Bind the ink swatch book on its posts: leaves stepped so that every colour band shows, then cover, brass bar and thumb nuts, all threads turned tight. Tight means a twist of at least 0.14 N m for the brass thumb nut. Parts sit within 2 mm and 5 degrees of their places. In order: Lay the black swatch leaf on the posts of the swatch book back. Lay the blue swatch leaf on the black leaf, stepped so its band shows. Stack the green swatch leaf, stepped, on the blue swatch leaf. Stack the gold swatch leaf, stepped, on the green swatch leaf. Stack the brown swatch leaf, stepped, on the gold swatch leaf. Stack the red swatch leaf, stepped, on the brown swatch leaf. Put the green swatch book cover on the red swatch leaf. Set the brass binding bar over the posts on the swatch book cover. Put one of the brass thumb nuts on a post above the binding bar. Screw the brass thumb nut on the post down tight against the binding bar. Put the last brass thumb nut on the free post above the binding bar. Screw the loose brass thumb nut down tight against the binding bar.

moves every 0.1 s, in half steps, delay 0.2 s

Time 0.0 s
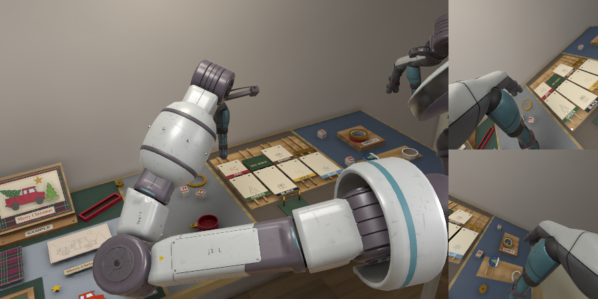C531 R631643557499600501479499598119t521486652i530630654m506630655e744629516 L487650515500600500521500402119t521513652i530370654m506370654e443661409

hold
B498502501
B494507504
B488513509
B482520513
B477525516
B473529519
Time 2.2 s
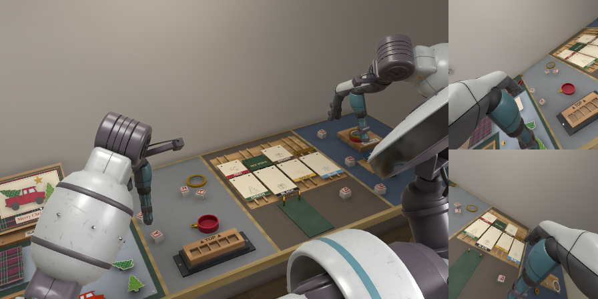C531 R578643516499600500463499593119t521486652i530630654m506630655e697629494 L443650451500600500537500407119t521513652i530370654m506370654e417661339

hold
hold
hold
Ri501500500
Ri502500500m501500500
Ri503500500m503500500
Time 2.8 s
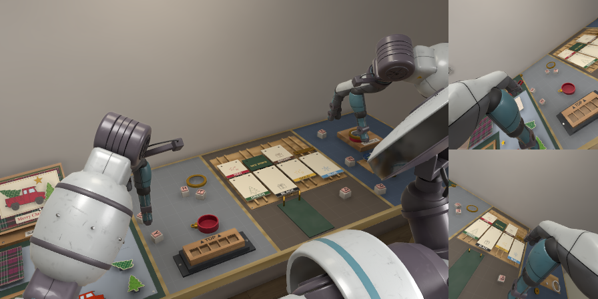C531 R578643516499600500463499593119t521486652i530629654m506630655e697629494 L443650450500600500537500407119t521513652i530370654m506370654e417661339

hold
Rm502500500
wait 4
Ri501500500 Li501500500
Li502500500m501500500
Li503500500m503500500
hold
hold
hold
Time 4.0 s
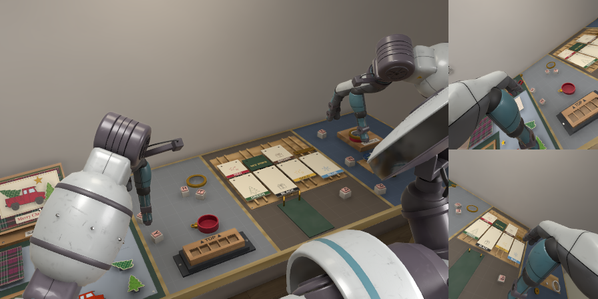C531 R578643516499600500463499593119t521486652i534629654m509630655e697629494 L443650450500600500537500407119t521514652i532371654m507370654e417661339

hold
Li501500500
hold
R498502499
R497504497497498503500
R494506493494498504500
R492508488491498505500e503498497
R488510483488498508500e509498495
R485512480485496509500e509500495
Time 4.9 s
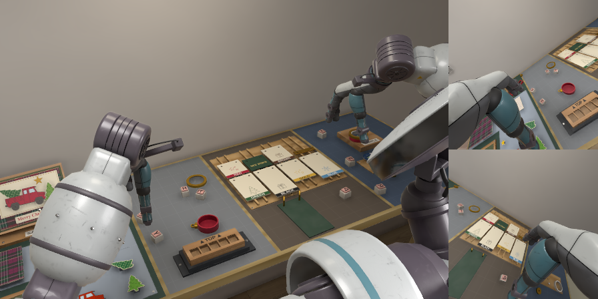C531 R577644515498600498462501593119t521486652i534629654m509630655e697630493 L443650450500600500537500407119t521514652i534371654m509370654e417661339

R484514477482496510500e508508497
R481512474481496513500e509508495
R478512470477496516500e512506492
R478510466473496516500e512504492
R476508460469498519500e515508491
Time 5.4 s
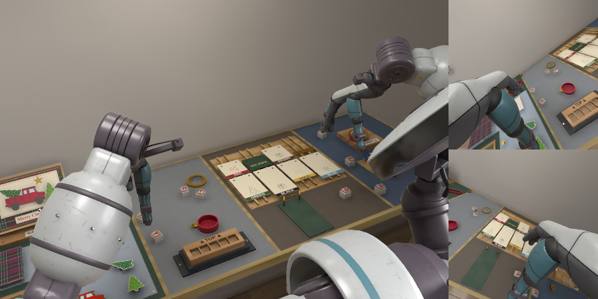C531 R573647508490598484459511591119t521486652i534629654m509630655e698630493 L443650450500600500537500407119t521514652i534371654m509370654e417661339

R475504458466500522500e516508490
R474500457463500523500e516510490
R472494456460502524500e516508490
R472486456457504526500e519508487
R473476459454506529500e520510485
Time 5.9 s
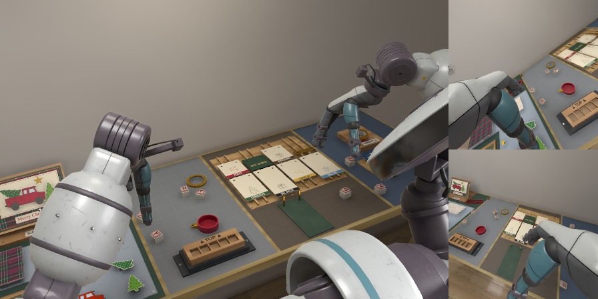C531 R566648496474586456454529584119t521486652i534629654m509630655e701632490 L443650450500600500537500407119t521514652i534371654m509370654e417661339

R473468463451508530500e520510485
R473460468447510529500e522510486
R475452478445514530500e520510485
R476444489442518531500e521510483
R480438504439520531500e521512483
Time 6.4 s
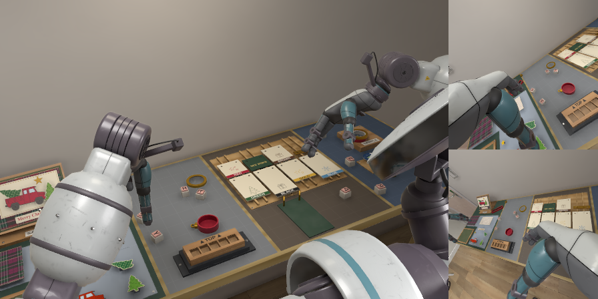C531 R557640484453552428448550569119t521486652i534629654m509630655e706634487 L443650450500600500537500407119t521514652i534371654m509370654e417662339

R485432519437524532500e522510481
R490432535433528531500e523510480
R495432553431530530500e523510480
R502438572429532529500e523508480
R511446591428534528500e523510480
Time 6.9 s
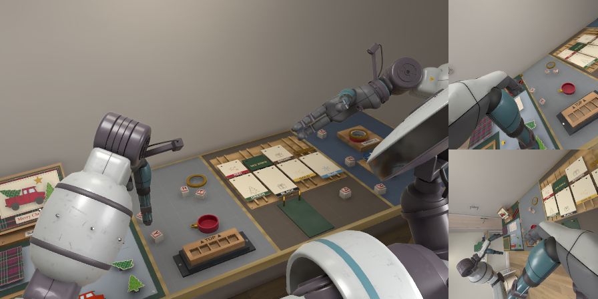C531 R551620486432493427443568546119t521486652i534629654m509630655e711636483 L443650450500600500537500407119t521514652i534371654m509370654e417662339

R521456607427536526500e523508478
R529474619425540525500e524508476
R539490630424542522500e524506476
R549512637422542521500e521508479
R561534640421544519500e522508477
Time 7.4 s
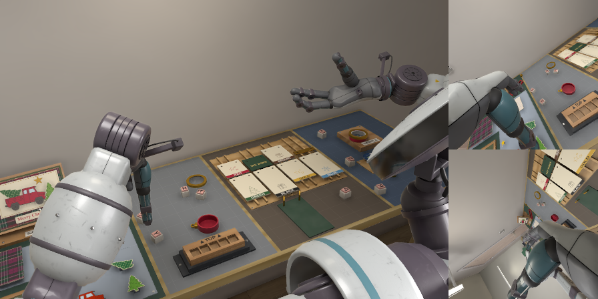C531 R554604513425440475435574517119t521486652i534629654m509630655e717638478 L443650450500600500537500407119t521514652i534371654m509370654e417661339

R569556637422544517500e522506477
R579576629422546517500
R586592619421546514500
R594582612425548514500e515496483
R603558607430550514500e510498487
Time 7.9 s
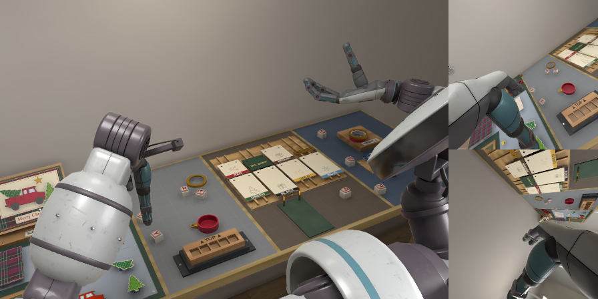C531 R572614553441437550424565493119t521486652i534629654m509630655e722640472 L443650450500600500537500407119t521514652i534371654m509370654e417661339

R602554593432550515500e505494494
R603558574433548516500e502494496
R600562550434546514500e505496494
R596566531433542511500e504498495
R585568511433538511500
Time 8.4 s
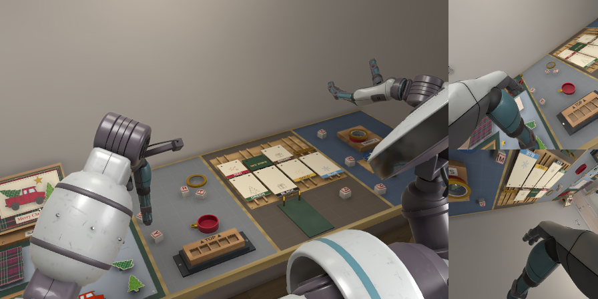C531 R600634581480481596413548491119t521486652i534629654m509630655e725640468 L443650450500600500537500407119t521514652i534371654m509370654e417661339

R570566501436534515500
R552556497439530518500
R538552493440528521500
R530546487444526521500
R524540480447522520500e491492511
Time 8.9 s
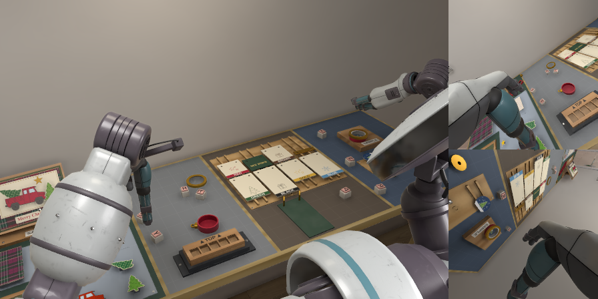C531 R622655585510538592405532497119t521486652i534629654m509630655e726639468 L443650450500600500537500407119t521514652i534371654m509370654e417662339

R518530475450520519500e491490511
R513522471452518518500e491492511
R510516469455516517500e491496511
R505510469458514516500e495496506
R503504469460512515500
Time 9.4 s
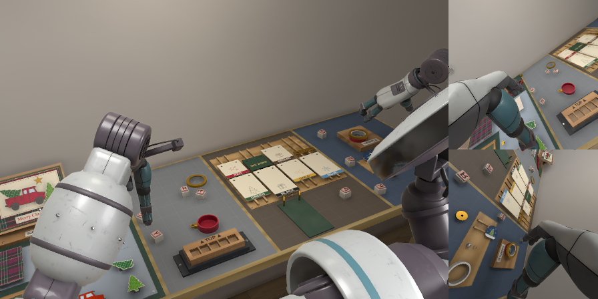C531 R628666577515579560401515505119t521486652i534629654m509630655e724637470 L443650450500600500537500407119t521514652i534371654m509370654e417661339

R503500470464510512500
R502496472466508511500
R501494474469508510500
R500492476473506510500
R498490479476504509500e496494505
